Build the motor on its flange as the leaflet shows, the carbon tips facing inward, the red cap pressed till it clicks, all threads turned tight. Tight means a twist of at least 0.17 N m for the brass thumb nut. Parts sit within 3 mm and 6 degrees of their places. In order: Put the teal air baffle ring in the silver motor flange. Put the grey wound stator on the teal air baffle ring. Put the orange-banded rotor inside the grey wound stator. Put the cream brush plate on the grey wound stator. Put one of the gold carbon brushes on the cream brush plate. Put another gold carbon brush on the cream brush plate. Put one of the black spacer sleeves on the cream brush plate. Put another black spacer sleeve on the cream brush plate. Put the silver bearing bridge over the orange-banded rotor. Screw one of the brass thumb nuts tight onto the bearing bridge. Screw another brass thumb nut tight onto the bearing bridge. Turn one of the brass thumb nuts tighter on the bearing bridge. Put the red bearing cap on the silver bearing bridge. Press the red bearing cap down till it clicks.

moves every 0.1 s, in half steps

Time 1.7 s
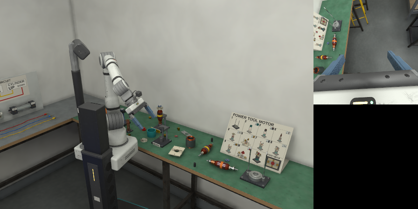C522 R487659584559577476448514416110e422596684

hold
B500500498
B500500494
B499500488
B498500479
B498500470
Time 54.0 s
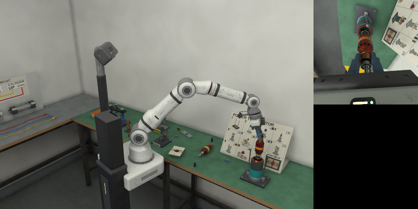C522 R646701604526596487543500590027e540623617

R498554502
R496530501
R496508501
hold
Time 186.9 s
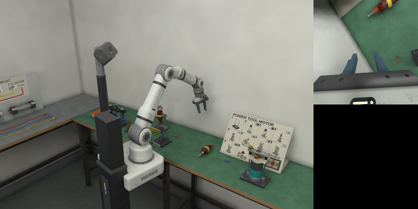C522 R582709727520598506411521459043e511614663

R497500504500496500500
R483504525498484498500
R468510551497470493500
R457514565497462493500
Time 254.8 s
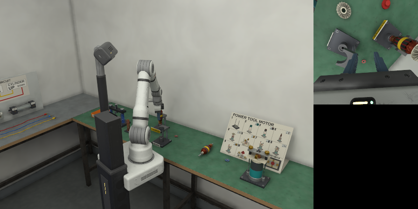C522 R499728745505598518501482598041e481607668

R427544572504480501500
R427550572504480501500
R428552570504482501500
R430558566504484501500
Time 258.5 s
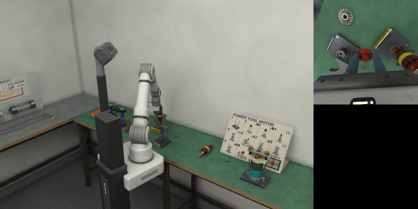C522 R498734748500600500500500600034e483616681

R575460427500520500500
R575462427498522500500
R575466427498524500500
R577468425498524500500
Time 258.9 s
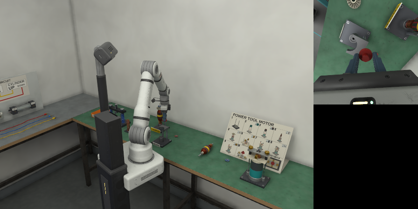C522 R514727732499600500516500599034e488608668

R578470423500524500500
R578472423500526498500
R577472425498526498500
R577474425498528500500
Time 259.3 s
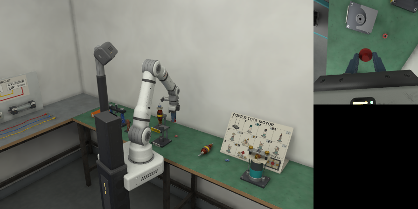C522 R530721716500600500534500594034e491604656

R578476423498528500500
R578478423498528500500
R580478423498528498500
R580480423500530498500
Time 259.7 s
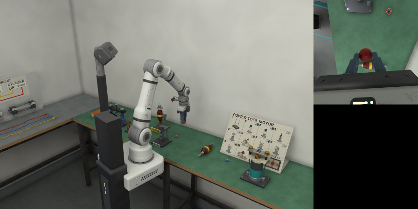C522 R547716700500600500553500585034e495602648

R580482423500530500500
R580482423498528500500
R580482423498528500500
R580484423498528500500
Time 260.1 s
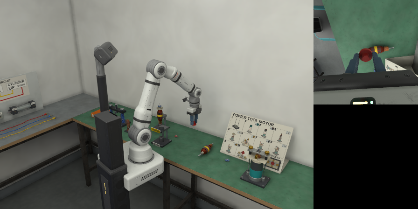C522 R563712684499600500570500572034e499602642

R580484422500528498500
R580486422498528498500
R580488423498526500500
R582488424498524500500
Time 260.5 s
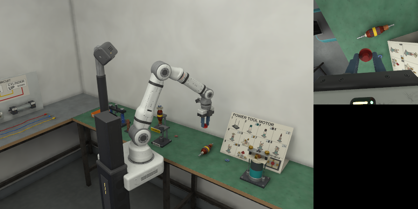C522 R580710668499600500582501557034e506603637

R582490422500524500500
R580490422500524500500
R580490422500522498500
R580490423498522498500
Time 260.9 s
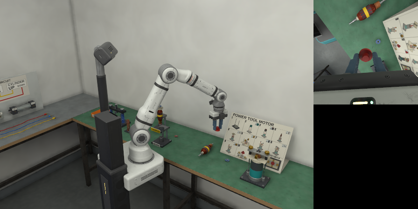C522 R597707651499600501591500542034e515606633

R578492421498520500500
R580494422498520500500
R580496422500518500500
R580496423500518500500
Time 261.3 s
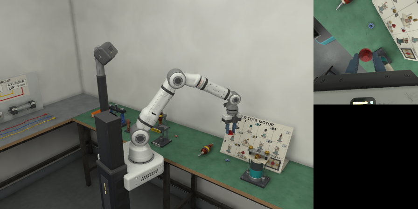C522 R613706635499600500596501529034e526612628

R580496422500516498500
R580498422498516498500
R580500422498516500500
R580502422500514500500
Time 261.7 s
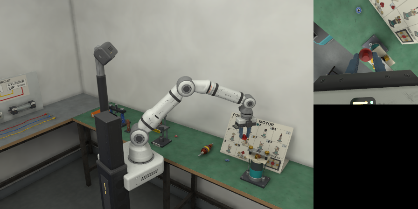C522 R630706619499600500598501518034e539622621

R580504423500512500500
R573510426500512498500
R560518440498510498500
R540526463
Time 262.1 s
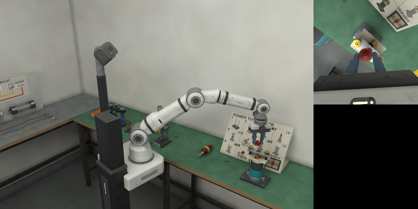C522 R643708606499600500599501511034e552637614

R519528483500502500500
hold
hold
R498500500
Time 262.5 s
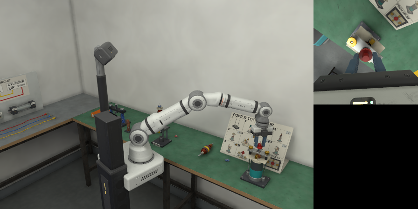C522 R646711604499600500600501510034e555641613

hold
hold
R500502500498500500500
R500506500
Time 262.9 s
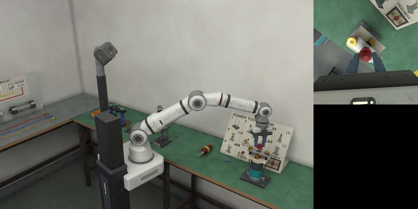C522 R646712604499600500600501510034e554641613

R500510500
R500512500
R500510500
R500510500
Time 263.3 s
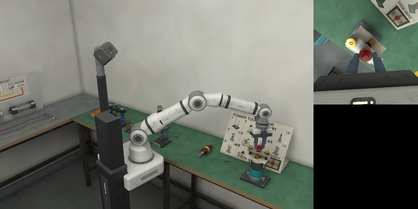C522 R646714604499600500600501510034e555641613

R500510500
R500510500
R500510500500500498500
R500510500
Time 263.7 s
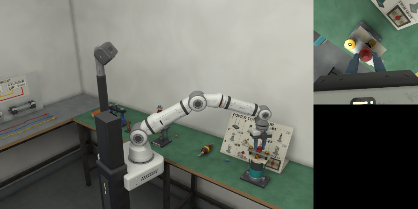C522 R646717604500600500600500510034e555642613

R498510500
R500508500
R500504500
R500500500
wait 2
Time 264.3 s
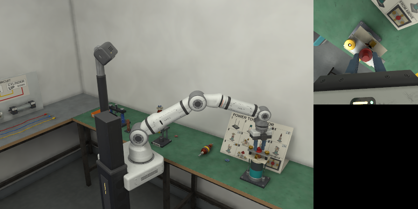C522 R646718604500600500600500510034e555641613

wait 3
R500500500500500500510
R500500500500500500505
hold
hold
R500498500
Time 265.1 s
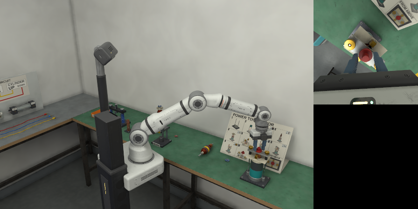C522 R646718604500600500600500510039e555642613

R500494500
R500492500
hold
hold
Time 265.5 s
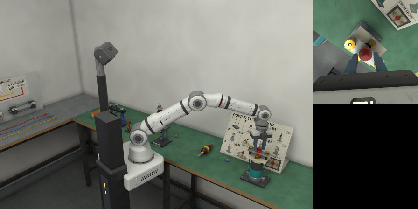C522 R646717604500600500600500510039e555641613

hold
R500500500500500500461
hold
hold
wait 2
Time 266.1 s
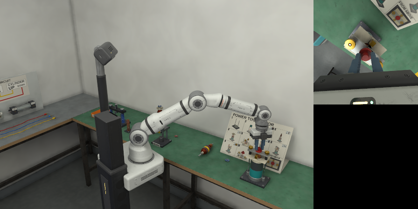C522 R646717604500600500600500510021e555641613

hold
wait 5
R500504500
R500508500
R500512500
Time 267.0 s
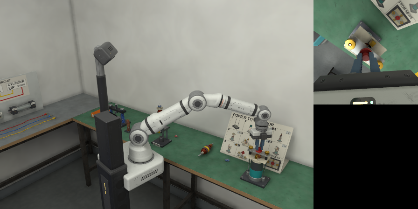C522 R646717604501600500600499510017e555641613

R500516500
R500522500
R500526500
R500528500
R500530500
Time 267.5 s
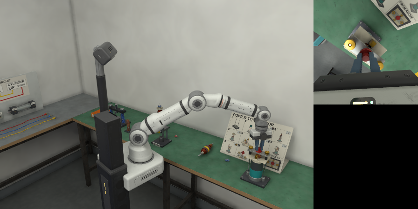C522 R646717604501600500600499510017e555642613

R500534500
R500538500
R500542500
R500544500
hold
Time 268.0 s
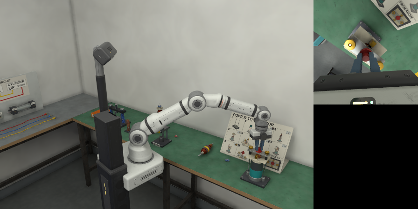C522 R646717604501600500600499510017e555642613

R502504500
hold
hold
hold
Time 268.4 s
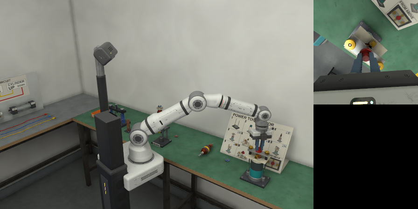C522 R646717604500600500600500510017e555642613

hold
hold
R500502500
R500500500
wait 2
R500500500500500500515
hold
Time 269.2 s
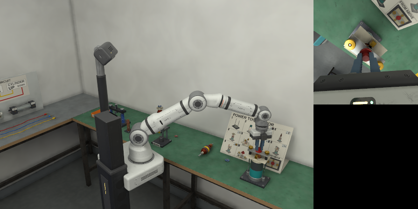C522 R646717604500600500600500510019e555642613

hold
hold
R500490500
R500474500
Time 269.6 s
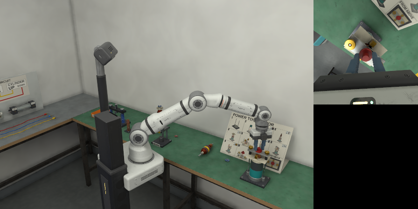C522 R646717604500600500600500510032e555642613

R496456501499500494500
R490444500497500481500
R486438501497500471500
R484438501496500467500
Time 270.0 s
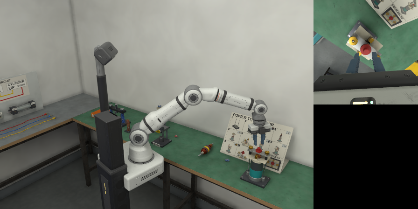C522 R644706604511599499599489510032e547631614

R484442501496500467500
R483444503497500465500
R479446502498500467500
R475450503497500473500
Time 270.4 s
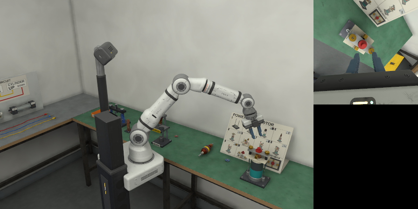C522 R641695604536593496593465510032e531615616

R479464502497500481500
R489482502
hold
hold
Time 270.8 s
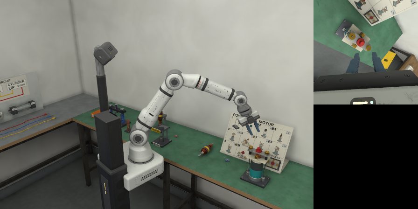C522 R638690605543590495590457511032e524611616

hold
hold
hold
hold
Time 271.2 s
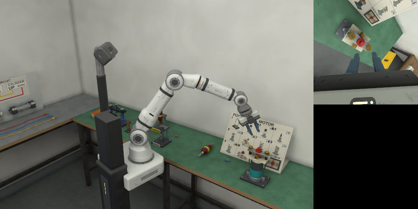C522 R638690604543590495590458511032e524611616

hold
hold
hold
hold
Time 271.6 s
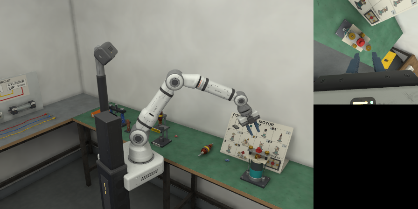C522 R638690605543590495590458511032e524611616

hold
hold
hold
hold
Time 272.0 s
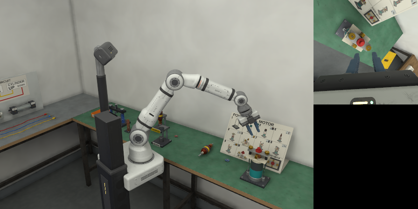C522 R638690605543590495590458511032e524611616

done
